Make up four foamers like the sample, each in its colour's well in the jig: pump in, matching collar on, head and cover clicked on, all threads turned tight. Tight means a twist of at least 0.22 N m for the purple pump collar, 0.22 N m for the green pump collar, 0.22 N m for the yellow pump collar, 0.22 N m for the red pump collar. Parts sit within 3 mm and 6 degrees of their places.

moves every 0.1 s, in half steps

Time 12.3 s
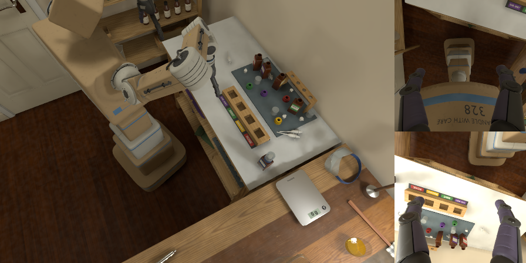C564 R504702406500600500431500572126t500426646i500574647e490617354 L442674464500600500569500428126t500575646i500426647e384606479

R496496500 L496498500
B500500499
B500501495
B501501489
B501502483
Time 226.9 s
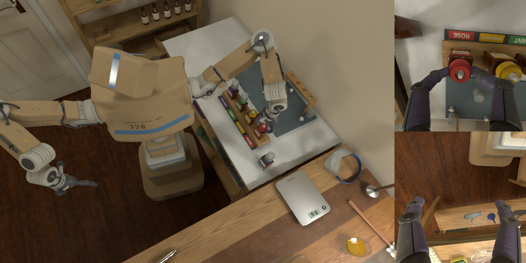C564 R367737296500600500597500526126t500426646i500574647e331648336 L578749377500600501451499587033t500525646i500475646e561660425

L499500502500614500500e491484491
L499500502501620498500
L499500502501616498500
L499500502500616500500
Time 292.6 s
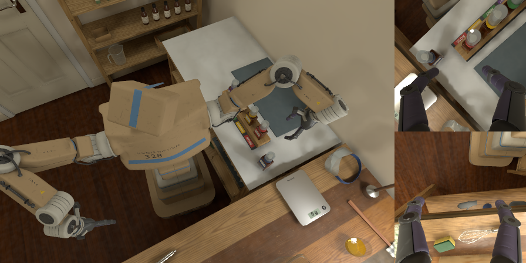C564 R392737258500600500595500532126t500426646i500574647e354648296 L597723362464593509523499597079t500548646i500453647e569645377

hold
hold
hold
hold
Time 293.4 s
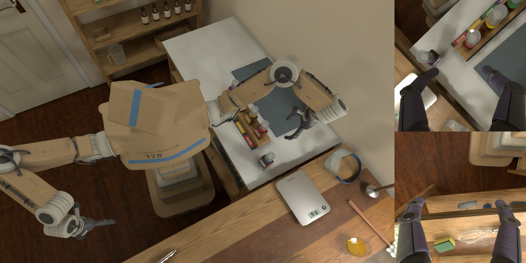C564 R392737258500600500595500532126t500426646i500574647e354648295 L596723362464593509523499597079t500548646i500453647e569645377

hold
hold
hold
hold
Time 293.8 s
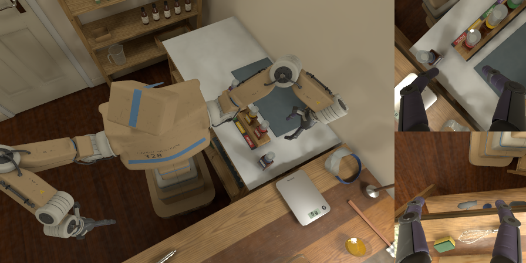C564 R392738258500600500595500532126t500426646i500574647e354648295 L597723362464593509523499597079t500548646i500453647e569645377

done
